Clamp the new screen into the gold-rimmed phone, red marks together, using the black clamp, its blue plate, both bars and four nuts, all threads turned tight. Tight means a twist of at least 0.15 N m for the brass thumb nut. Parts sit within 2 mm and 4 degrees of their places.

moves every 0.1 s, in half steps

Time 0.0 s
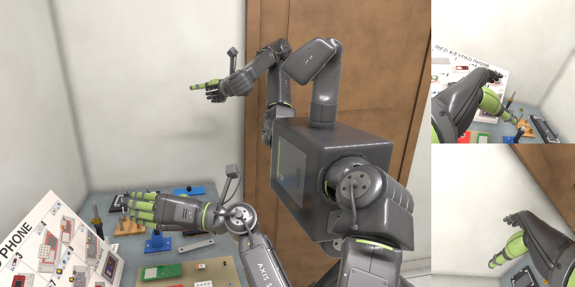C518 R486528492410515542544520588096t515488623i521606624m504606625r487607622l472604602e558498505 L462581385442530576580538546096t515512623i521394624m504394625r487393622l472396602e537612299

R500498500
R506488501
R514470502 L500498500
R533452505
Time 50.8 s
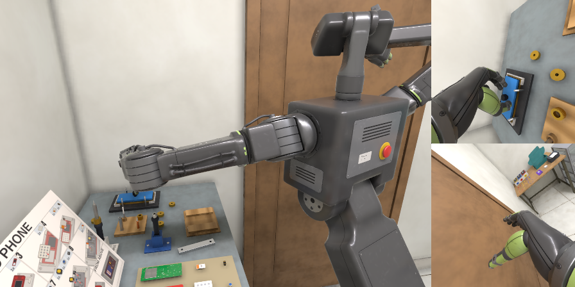C518 R646499508508515599597520489096t515488623i521606624m504606625r487607622l472604602e686491443 L424624477460590516450493414035t515478624i524428625m506428625r490460565l479461558e458560384

L569494442470562497500l500500501
L563496446471564495500
L559496450472564494500
L557496454474566494500
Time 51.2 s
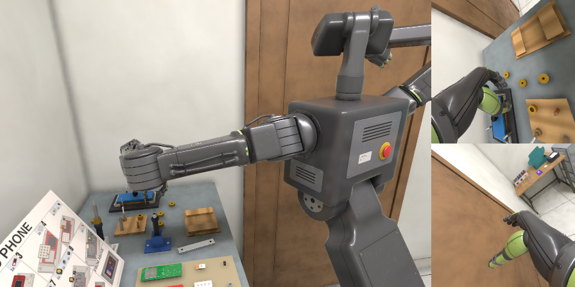C518 R646500508508515599597519489096t515488623i521606624m504606625r487607622l472604602e686491443 L438623465469594513417480448036t515479624i524428625m506428625r490460566l478461559e458558382

L557498454476566495500
L555500453477566493500e497496516
L552500454477566492500e497496516
L553500457479568492500e498500514
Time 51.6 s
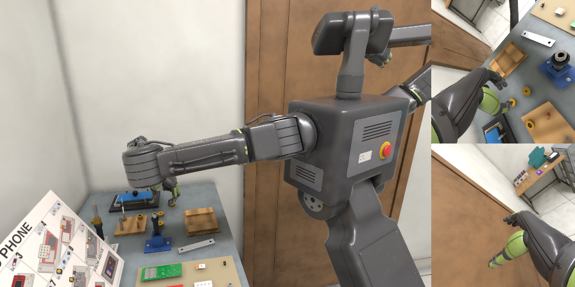C518 R646499508508515599597519489096t515488623i521606624m504606625r487607622l472604602e686491443 L449623454478597510402478497036t515479624i524428625m506428625r490460566l478461559e458557384

L554502455481568493500e499506513
L554500455484568492500e499500506
L556502451485568491500
L559502450485568491500
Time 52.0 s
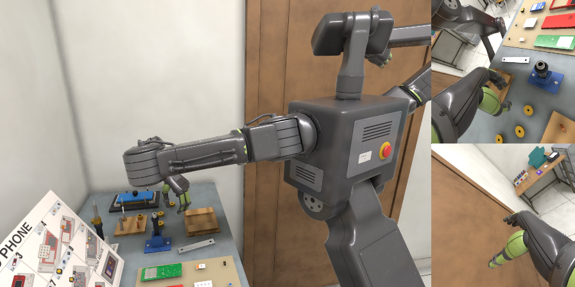C518 R646500508508515599597519489096t515488623i521606624m504606625r487607622l472604602e686491443 L460624445486599508411484542036t515479624i524428625m506428625r490460566l478461559e458558385

L560504447487566490500
L565504442490566489500
L568506439492564489500
L572510436493558492500
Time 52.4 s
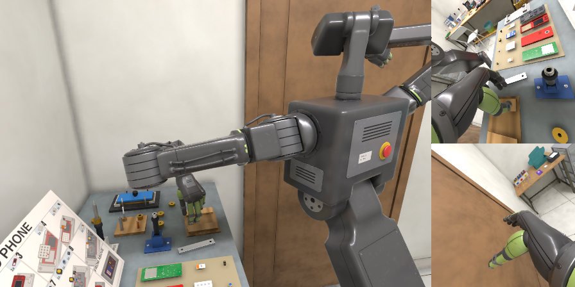C518 R646500508508515599597519489096t515488623i521606624m504606625r487607622l472604602e686491443 L474625432496600504442494581036t515479624i524428625m506428625r490460566l478461559e458558382

L565514442494542493500
L550516455496522494500
L533516471497508496500
L515516487
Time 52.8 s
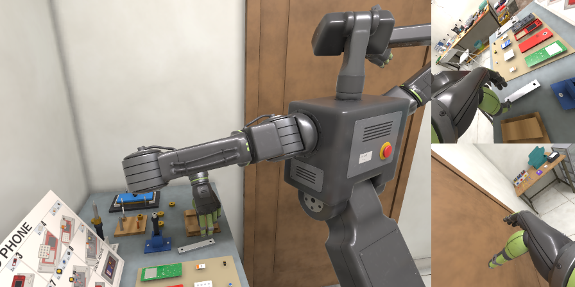C518 R646500507508515599597520489096t515488623i521606624m504606625r487607622l472604602e686491443 L487629420501600501466499594036t515479624i524428625m506428625r490460566l478461559e459559379

L505514498
hold
L499500502
hold
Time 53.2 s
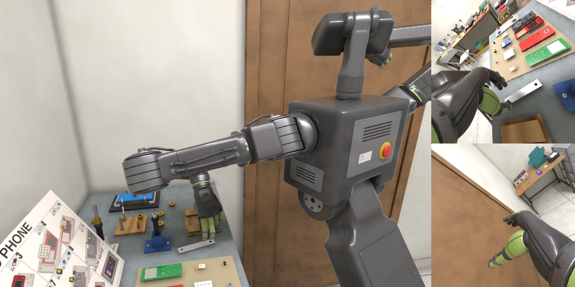C518 R646500508508515599597520489096t515488623i521606624m504606625r487607622l472604602e686491443 L487631420501600501465500594036t515479624i524428625m506428625r490460566l478461559e459560379

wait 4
L499500502
hold
hold
L501498503
hold
L499500502
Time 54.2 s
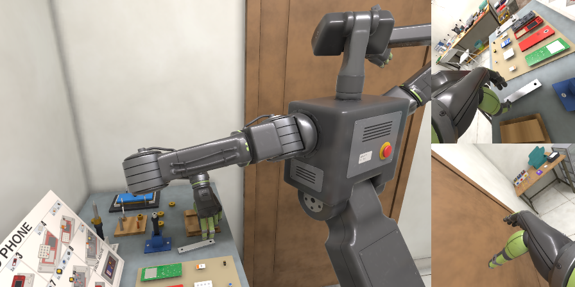C518 R646500508508515599597520489096t515488623i521606624m504606625r487607622l472604602e686491443 L487631420501600501465500594036t515479624i524428625m506428625r490460566l478461559e459560379

L499514502
L500530504501500503500
L500540504
L499544502
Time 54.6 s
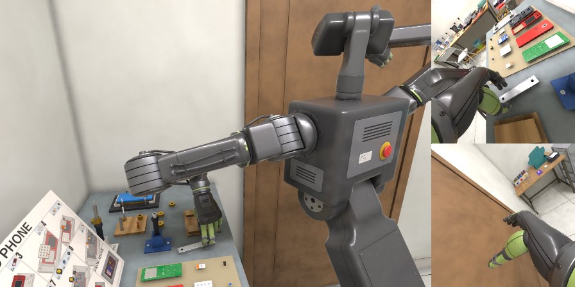C518 R646500508508515599597520489096t515488623i521606624m504606625r487607622l472604602e686491443 L487638421500600501465499594036t515479624i524428625m506428625r490460566l478461559e459562381

L499534502
L502522501
hold
hold
hold
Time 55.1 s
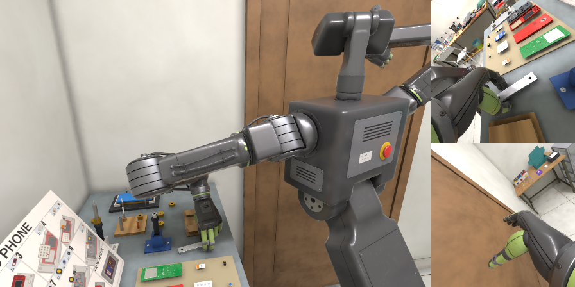C518 R646500508508515599597520489096t515488623i521606624m504606625r487607622l472604602e686491443 L487642421500600501465499594035t515479624i524428625m506428625r490460566l478461559e460564382

hold
Lt501500501i500499501
hold
Lm501499501
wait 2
L500502500i500498500
L498500499501498498500t500493500i500506500m500506500
L498498499t500487500i500513500m500513500
Lt500487500m499513500
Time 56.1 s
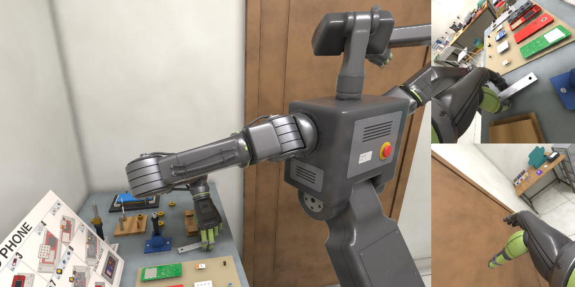C518 R646500508508515599597520489096t515488623i521606624m504606625r487607622l472604602e686491443 L487642420501600501465499594029t515475625i524431626m507431626r490460566l478461559e460564381

Lt501488497i499506498m499505498r500500499l500500499
Lt502480492i498507496m499507495r500500497l501500497
Lt502475490i498510496m499509495
Lt502476490i498512496m500511495r500500497l501499497
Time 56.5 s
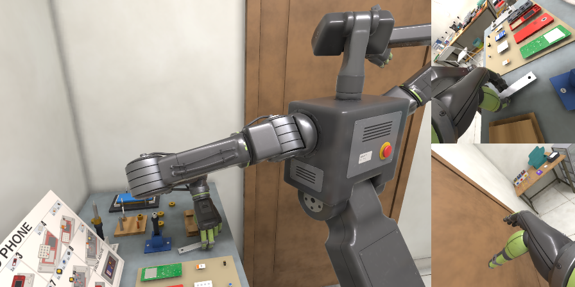C518 R646500508508515599597520489096t515488623i521606624m504606625r487607622l472604602e686491443 L487642420501600502464499593017t515468624i523436625m506437625r490460564l479461557e460564381

Li498513496r500500497
Lm500512495r500500497l500500498
Lr500500497l500500498
hold
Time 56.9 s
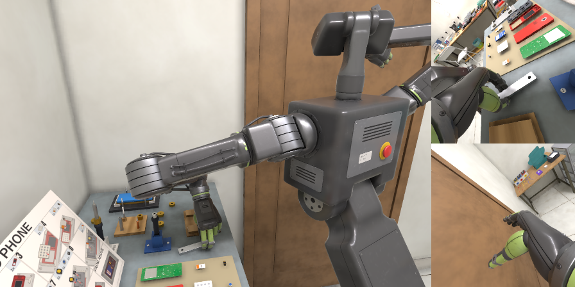C518 R646500508508515599597520489096t515488623i521606624m504606625r487607622l472604602e686491443 L487642420501600502464499593016t515468624i523436625m507437625r490460560l479460554e460564381

L502494501r500499497l500499498
L499476502
L496454505500496500500
L479436517500480500500r500499499l500499499
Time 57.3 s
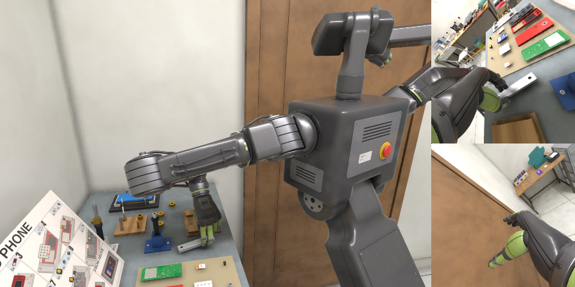C518 R646500508508515599597520489096t515488623i521606624m504606625r487607622l472604602e686491443 L486637421501600502463499593016t515468624i523436625m507437625r490459557l478459552e459562380

L460428528500460500500
L453440535500442500500
L449458538500432500500r499499499l500500499e499474488
L450470536501430498500e501482489
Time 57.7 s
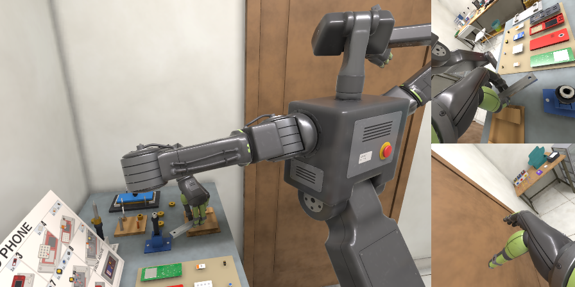C518 R646500507508515599597520489096t515488623i521606624m504606625r487607622l472604602e686491443 L477625427500600502430499572016t515468624i523436625m507437625r490458557l478458551e459557377

L451476534502430501500e502488486
L456482532502430501500
L457482531502430501500
L458486529500430500500
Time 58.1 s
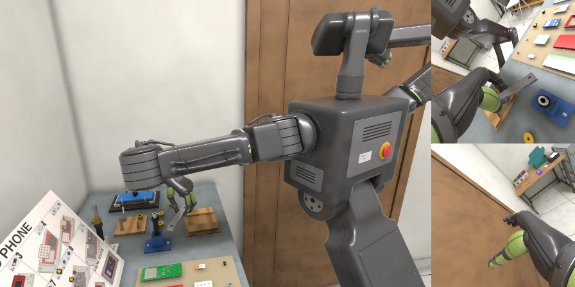C518 R646500508508515599597519489096t515488623i521606624m504606625r487607622l472604602e686491443 L466620435500600503404499526016t515468624i523436625m507437625r490458556l478458551e460555374

L460488530500430500500
L461488531502430501500
L461490526503430499500
L461490526503430499500
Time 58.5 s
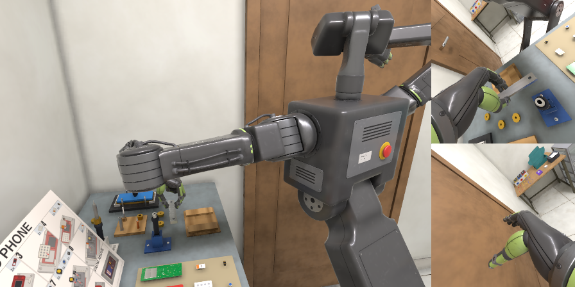C518 R646500508508515599597519489096t515488623i521606624m504606625r487607622l472604602e686491443 L459618440499600503402499480016t515468624i523436625m507437625r490458556l478458551e461553371

L463490527502430501500t501477492r500499500
L465492528500430500500
L464492525501430498500
L466494526503430499500
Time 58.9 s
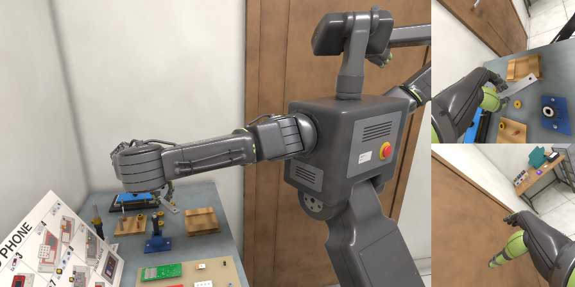C518 R646499507508515599597519489096t515488623i521606624m504606625r487607622l472604602e686491443 L449617446499600503430501428016t514468624i523437625m507437625r490457556l478458551e462551366

L466494526502430501500
L466494526502430501500
L463494527503430499500
L465496528503430499500
